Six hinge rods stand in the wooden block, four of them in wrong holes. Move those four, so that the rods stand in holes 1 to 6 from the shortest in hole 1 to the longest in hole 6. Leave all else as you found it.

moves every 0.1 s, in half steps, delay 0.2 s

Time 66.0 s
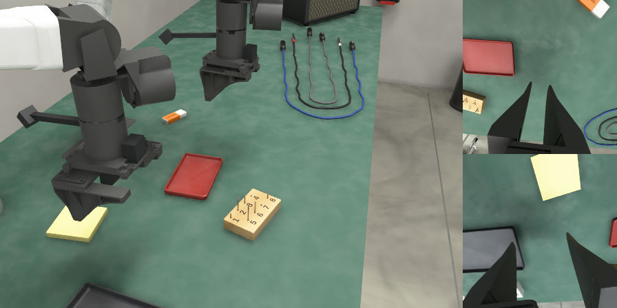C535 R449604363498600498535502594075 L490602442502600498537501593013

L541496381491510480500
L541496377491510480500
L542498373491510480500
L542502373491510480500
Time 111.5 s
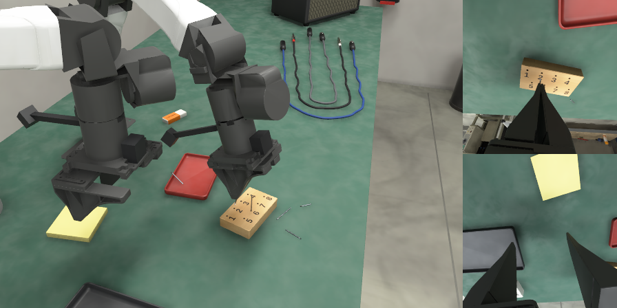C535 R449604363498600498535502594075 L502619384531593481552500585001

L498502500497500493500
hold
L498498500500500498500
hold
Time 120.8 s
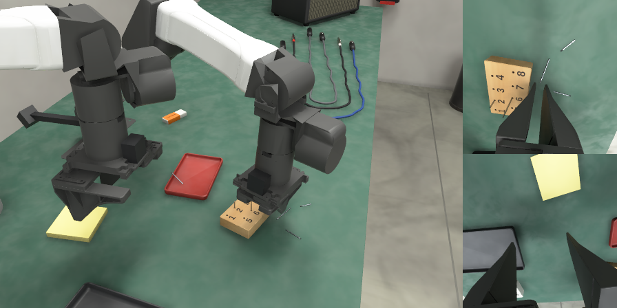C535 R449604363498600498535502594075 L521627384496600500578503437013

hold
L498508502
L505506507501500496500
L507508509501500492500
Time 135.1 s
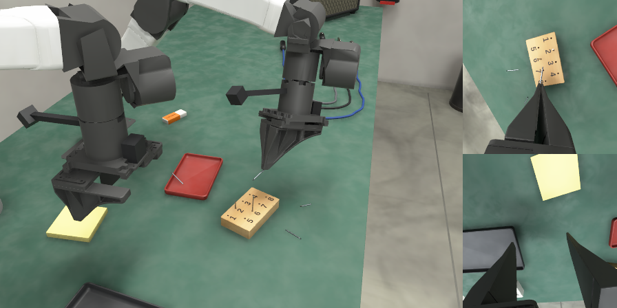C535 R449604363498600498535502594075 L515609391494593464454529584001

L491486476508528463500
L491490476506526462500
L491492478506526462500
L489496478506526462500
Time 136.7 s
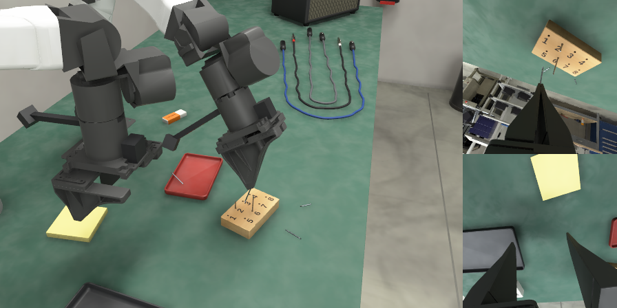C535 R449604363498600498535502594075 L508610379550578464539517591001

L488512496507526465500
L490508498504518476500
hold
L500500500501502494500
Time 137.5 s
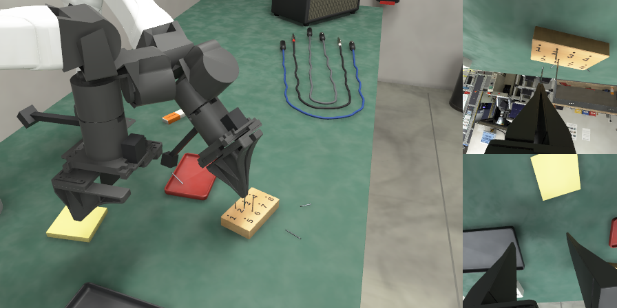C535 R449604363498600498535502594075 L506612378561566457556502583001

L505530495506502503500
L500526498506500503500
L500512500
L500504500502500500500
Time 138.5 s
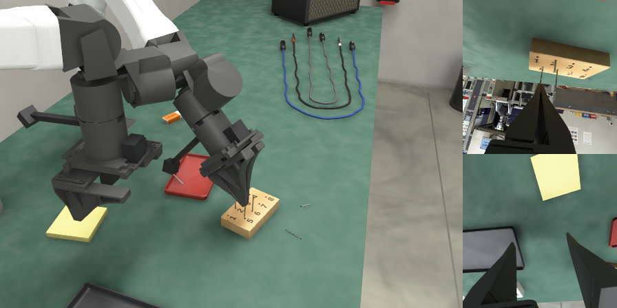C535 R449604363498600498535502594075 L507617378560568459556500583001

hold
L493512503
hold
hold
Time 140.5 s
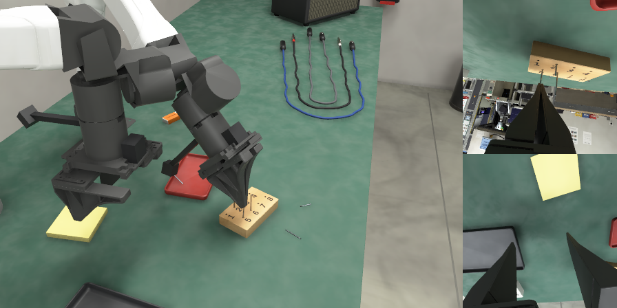C535 R449604363498600498535502594075 L506619379561568458556501583001

hold
hold
L500498502498500500500
hold
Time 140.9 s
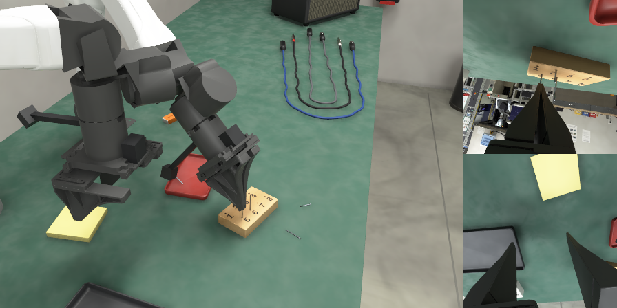C535 R449604363498600498535502594075 L506620379561567458556502583001

L500498502498500500512
hold
hold
hold
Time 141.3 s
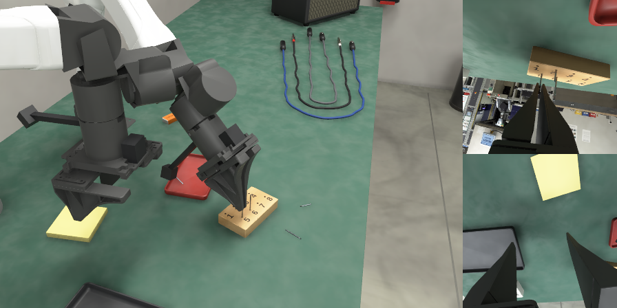C535 R449604363498600498535502594075 L506620379561566457556502583013

hold
hold
L502488500
L504474499
L504462499
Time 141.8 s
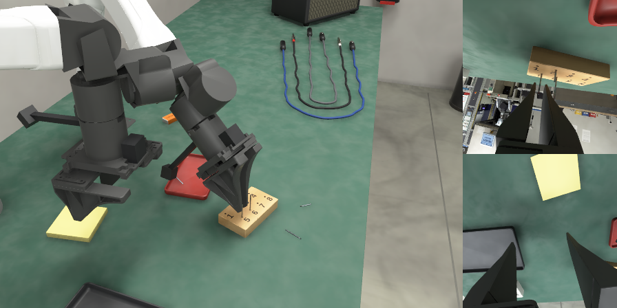C535 R449604363498600498535502594075 L506620379561566457556502583013

L507454497500500500500
L521456495507502507500
L538460492515506519500
L556466488521508523500
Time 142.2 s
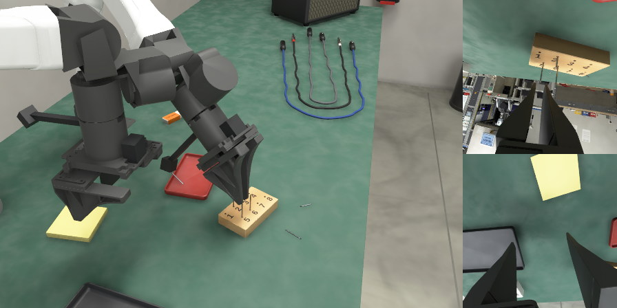C535 R449604363498600498535502594075 L507614379560568458556502583013

L565478486522508528500
L567498486522506530500
L567516486523506532500
L560540489523506532500
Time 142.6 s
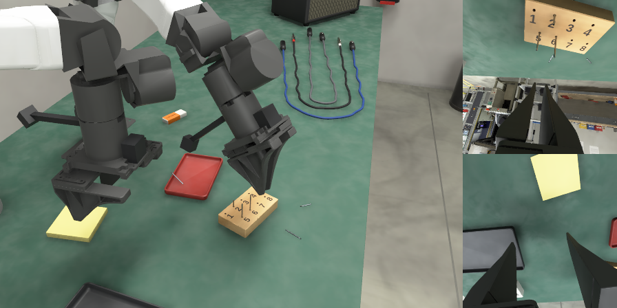C535 R449604363498600498535502594075 L517609376548580464560500580013

L552558492524508530500
L535572495524508530500
L523574497522506530500
L512566502518504525500
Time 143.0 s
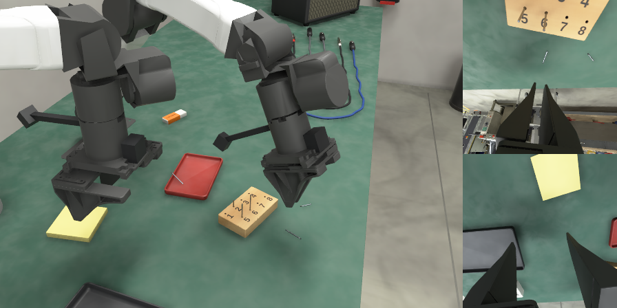C535 R449604363498600498535502594075 L527616374532591474563500578013

L504552503513504518500
L500532502508502511500
hold
hold
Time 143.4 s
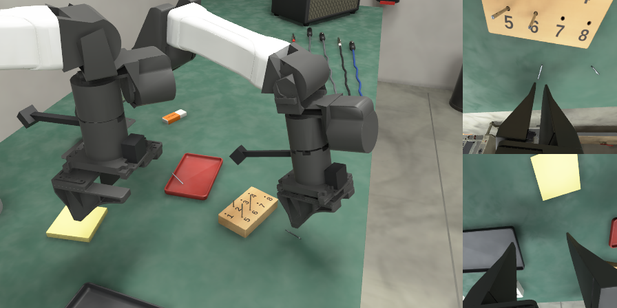C535 R449604363498600498535502594075 L528625373520596482565501576013

hold
L494512501502500502500
L488520500504500503500
L487530504505498505500
L491530503
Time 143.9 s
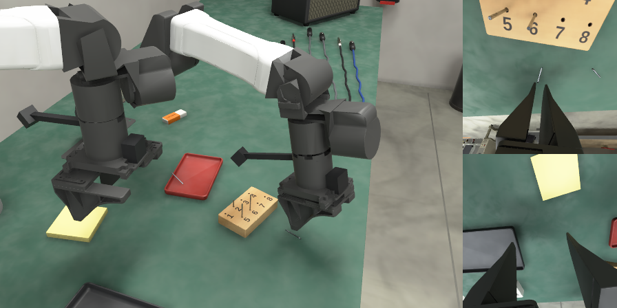C535 R449604363498600498535502594075 L528626373520596482565501576013

L496522497502500502500
L499518496
L500518498
hold
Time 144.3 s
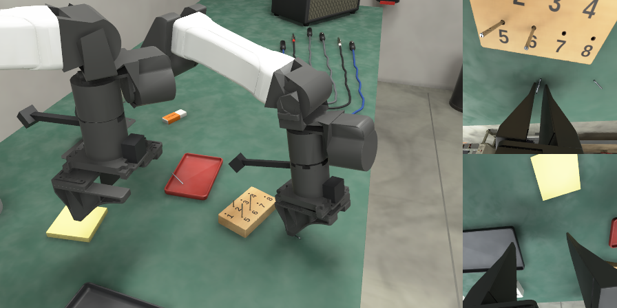C535 R449604363498600498535502594075 L527630374518597485564501577013

hold
L499518496502500502487
hold
hold
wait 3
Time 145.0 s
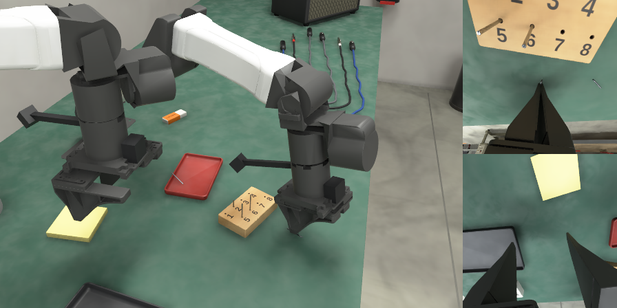C535 R449604363498600498535502594075 L527630374518597485564500577001

L496508497502500502500
L494494499
L492478511
L489466521501504504500
L489460519500516502500
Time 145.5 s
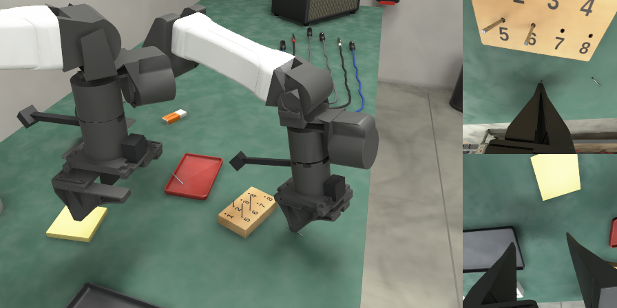C535 R449604363498600498535502594075 L527628375517597486564500577001

L493458517498528500500
L496462516496538497500
L496470516498540498500
L491476517498542498500
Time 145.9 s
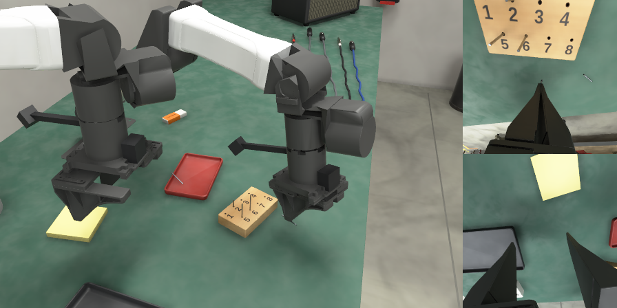C535 R449604363498600498535502594075 L525623378514598483574501567001

L491482517498542500500
L491484517498542500500
L494484515498542498500
L491484517498542498500
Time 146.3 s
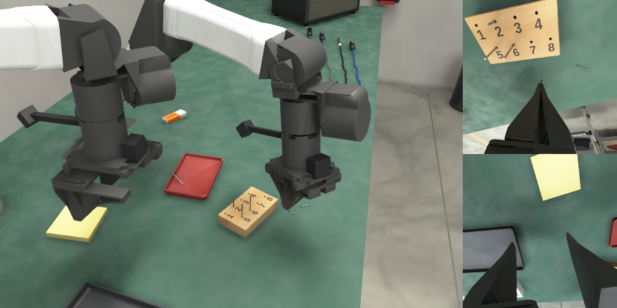C535 R449604363498600498535502594075 L524620380510597480588501547001

L491484519498542498500
L491486521498542500500
L490490523500542500500
L488492523500542500500
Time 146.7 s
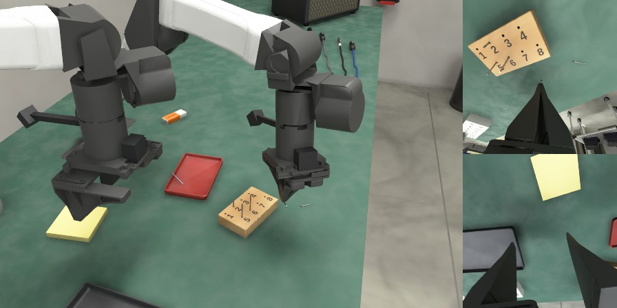C535 R449604363498600498535502594075 L522618383505597477597500523001

L488494524500542500500
L488494524498542500500
L488496524498542500500
L488498524498542500500
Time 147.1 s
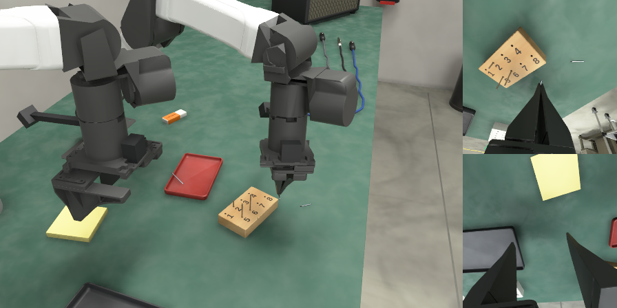C535 R449604363498600498535502594075 L520617388499597477600500495001

L486500522500542498500
L488504523500542498500
L488506523498542500500
L491508521498542500500
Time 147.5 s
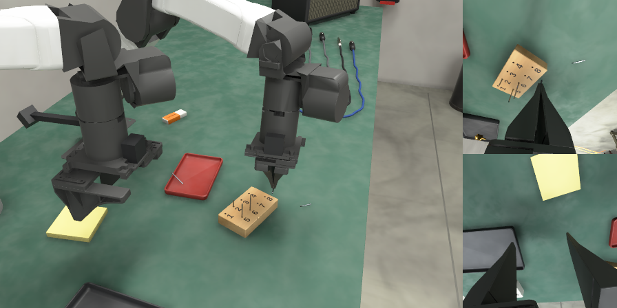C535 R449604363498600498535502594075 L519618391494597478596500473001

L491510519498542500500
L492512515498542500500
L494514511498540500500
L497510508500528500500
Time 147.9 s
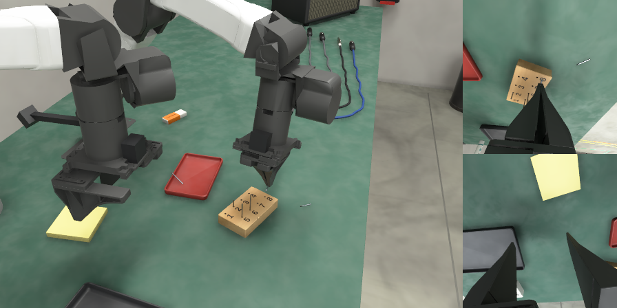C535 R449604363498600498535502594075 L517620395489597479586499450001

L497504504
hold
hold
L489506504502500498500
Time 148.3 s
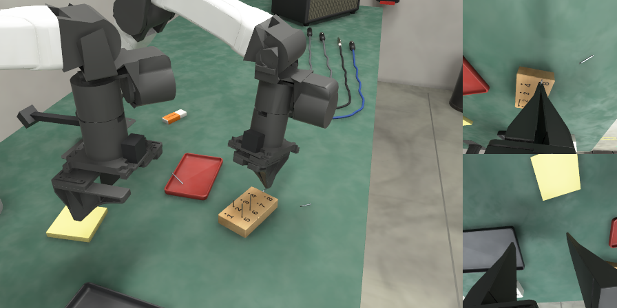C535 R449604363498600498535502594075 L517621395486597481580499440001

L483514507507500497500
L484522510
L491524503506500499500
L496518499
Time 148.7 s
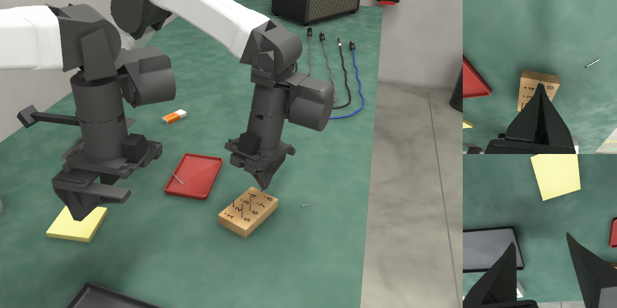C535 R449604363498600498535502594075 L515624396487598483580500440001

L498512498
L496510499502500500500
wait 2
L496510499502500500512
hold
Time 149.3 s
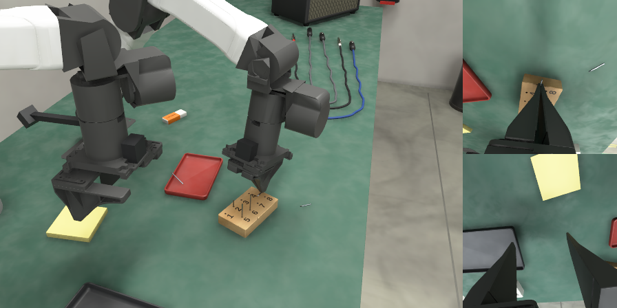C535 R449604363498600498535502594075 L515625396488598485580501440001

hold
hold
hold
hold
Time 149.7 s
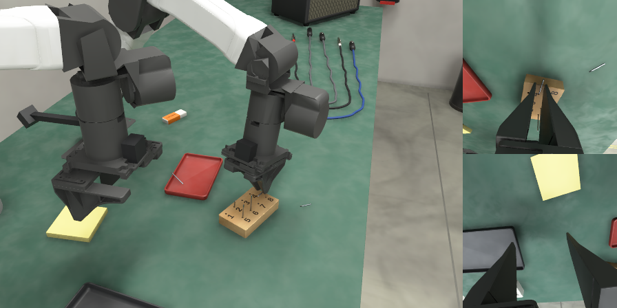C535 R449604363498600498535502594075 L514625396488598485580501440013

L499496496500496500500
L499480494498492500500
L501468494496486499500
L503464494496480497500
L501474494502472498500
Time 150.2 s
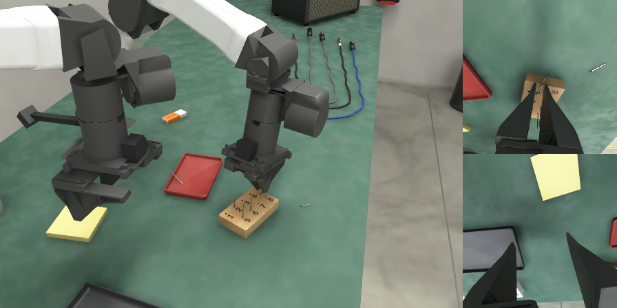C535 R449604363498600498535502594075 L514623396488598484583501444013

L500488498506462499500
L502494500508456499500
L500500500510454502500
L500502500510454502500
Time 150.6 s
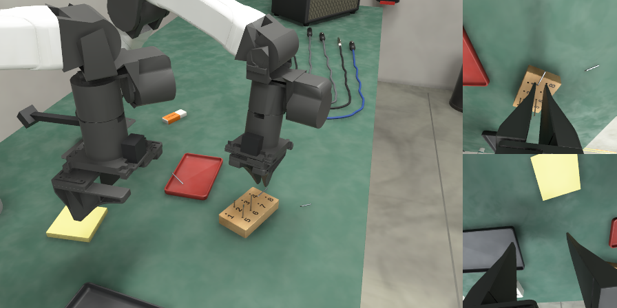C535 R449604363498600498535502594075 L514620396492599485592501461013

L500504500510454502500
L500502500510454502500
L502502500510452502500
L502500500510454502500
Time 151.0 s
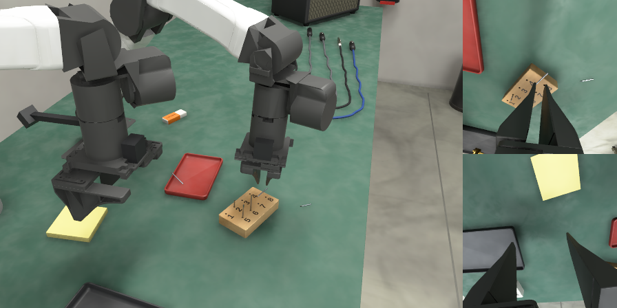C535 R449604363498600498535502594075 L514620396495599489599504488013

L502500498510454502500
L502500500508462501500
L502502500506468501500
L500502500506474501500
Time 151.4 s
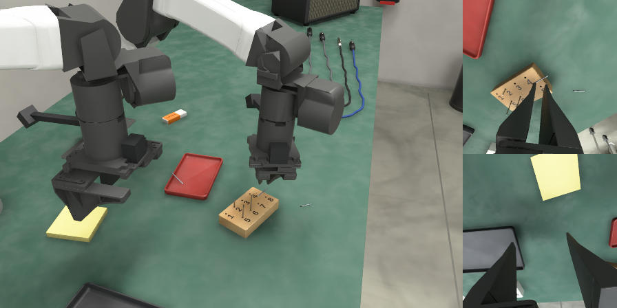C535 R449604363498600498535502594075 L515620397497600493599504516013

L502502500506474501500
L502500502508468501500
L502500502508462501500
L502502502510456502500
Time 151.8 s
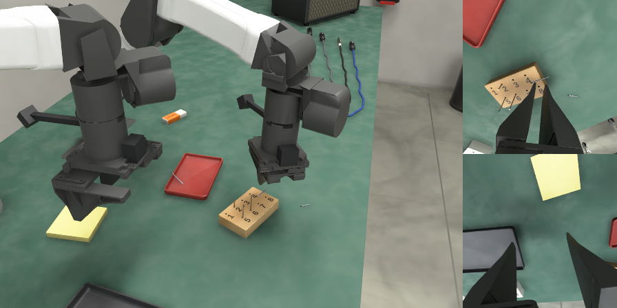C535 R449604363498600498535502594075 L515620397497600496595504532013

L504502503510454500500
L504502503510452500500
L501500504510452502500
L501500504510452502500
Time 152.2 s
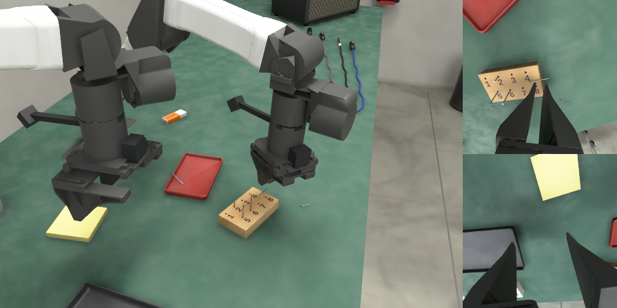C535 R449604363498600498535502594075 L515620397498600500583502556013

L504502503510454502500
L504502503510454500500
L504502503506454499500
L502498502500454500500
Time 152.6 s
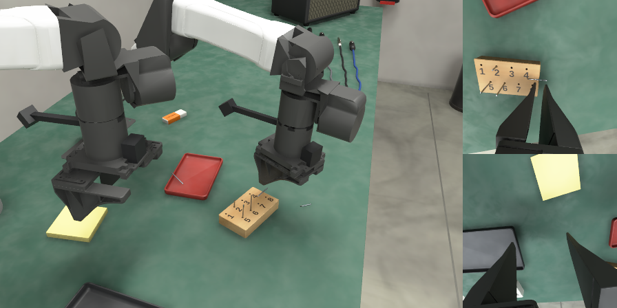C535 R449604363498600498535502594075 L516620397497600505564498577013

L502496502492456501500
L502498502487460504500
L502500502485462506500
L500502502486462510500
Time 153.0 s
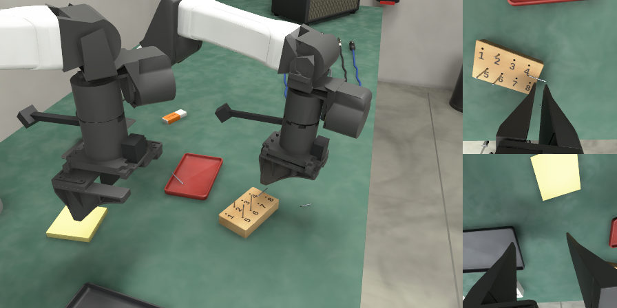C535 R449604363498600498535502594075 L516620397495600501542501591013

L500502502488462514500
L502498502488462514500
L502498500486462514500
L500506502487462516500
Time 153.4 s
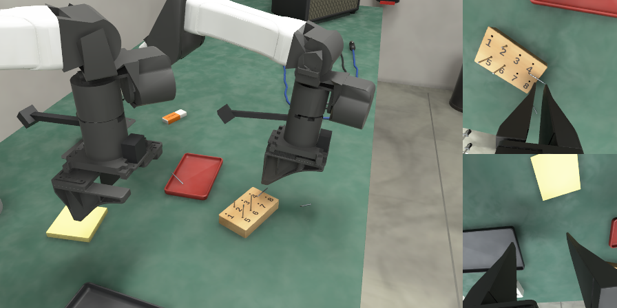C535 R449604363498600498535502594075 L516620398488599490517512598013

L495514503489462521500
L498512502489462521500
L502510500487462520500
L502506500489462521500
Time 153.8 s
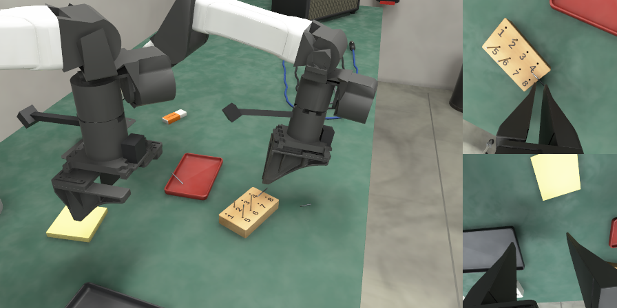C535 R449604363498600498535502594075 L516621398482596481496519598013

L500506502488462523500
L500508502490462525500
L500510502490464525500
L500510502490464527500
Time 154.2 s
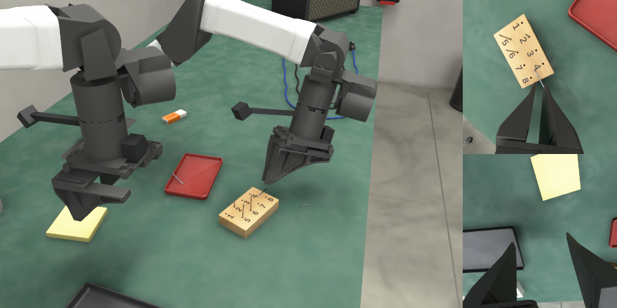C535 R449604363498600498535502594075 L516621398476592470472524593013

L498506502491462529500
L498506502491462529500
L500506500493462529500
L500506500494468525500
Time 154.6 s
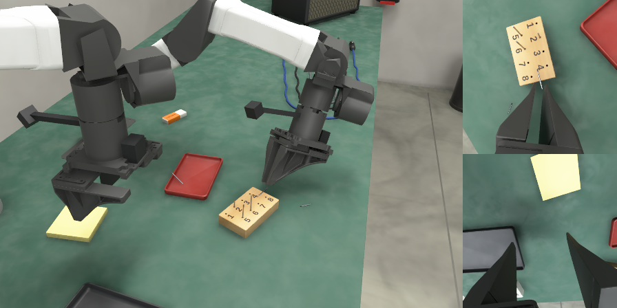C535 R449604363498600498535502594075 L516622398470586459449522583013

L500506500497474522500
L498506502497478520500
L496506501499480520500
L498506502499480520500
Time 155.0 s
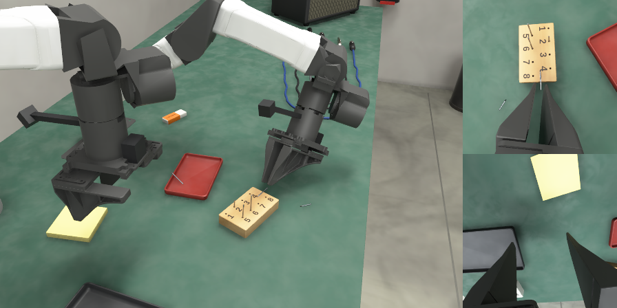C535 R449604363498600498535502594075 L516622398467581451434517573013

L498506502501480520500
L498506502501480520500
L498504500501482520500
L498504500500486514500
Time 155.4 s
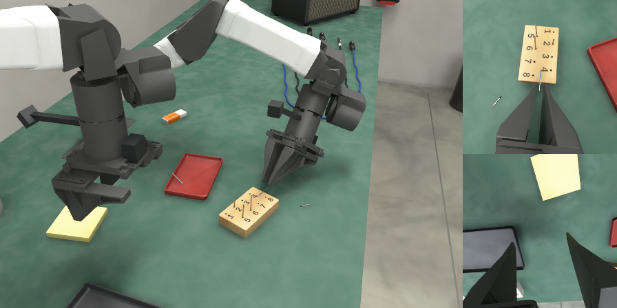C535 R449604363498600498535502594075 L516623399464577447424509565013

hold
hold
hold
L502500498502500500500
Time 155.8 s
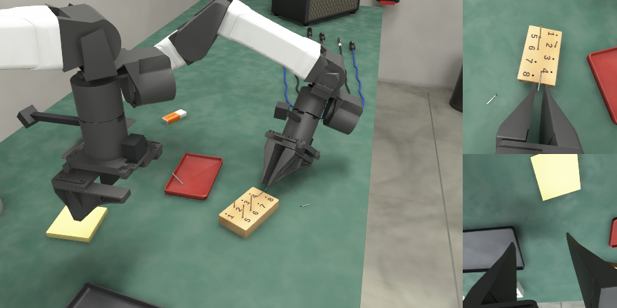C535 R449604363498600498535502594075 L516623398462575446420504560013

L503502494504500499500
L505502497507500497500
L501506494509500497500
L501506494510500498500
L499506494510500498500
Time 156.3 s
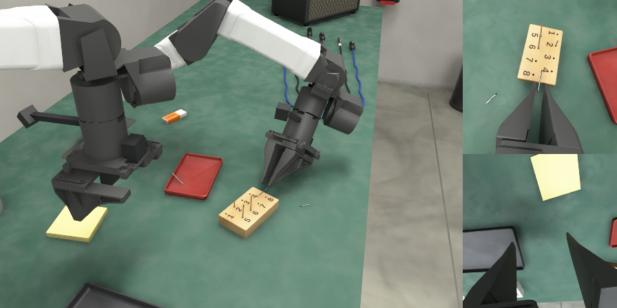C535 R449604363498600498535502594075 L516624398463576448420503561013

L498504498
hold
hold
L500496498
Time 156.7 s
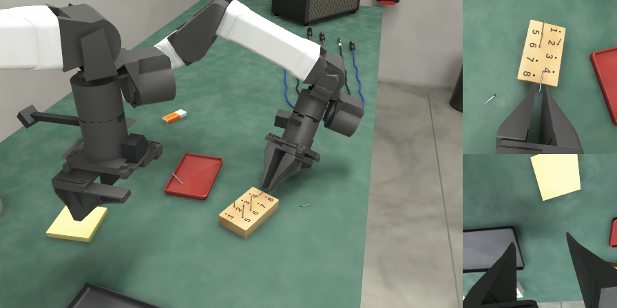C535 R449604363498600498535502594075 L515625397463579451420500561013

L500496498502500498487
hold
hold
hold
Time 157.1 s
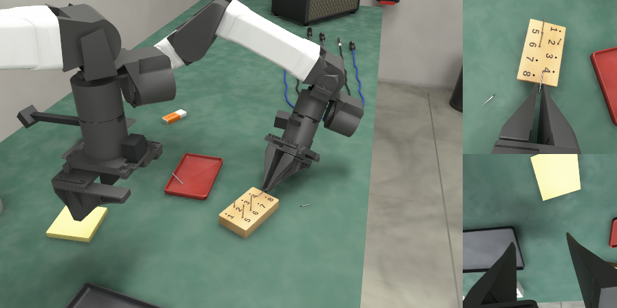C535 R449604363498600498535502594075 L515626397463579452420500560001

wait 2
L502486498503502496500
L502474498505502493500
L502458500508500489500
L502450500510500485500
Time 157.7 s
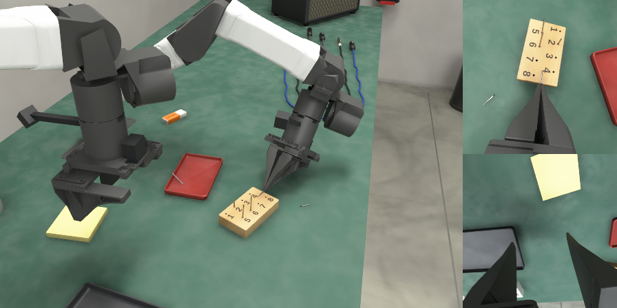C535 R449604363498600498535502594075 L515625397463580452421500561001

L500458500509504483500
L498474498507510483500
L498486498505514483500
L500490498503516480500
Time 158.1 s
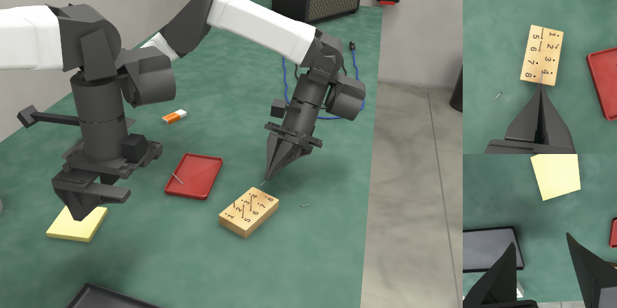C535 R449604363498600498535502594075 L516618397470585457422504562001

L501486496504520474500
L501480494503524468500
L499478492503526466500
L497478491505526464500
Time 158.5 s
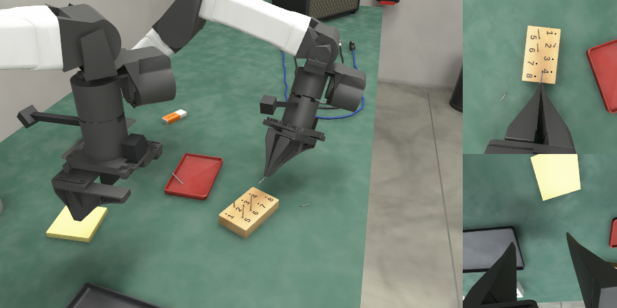C535 R449604363498600498535502594075 L516616397476589461429511570001

L495480491505528464500
L493482491505528464500
L491482493505528464500
L489484492505528464500
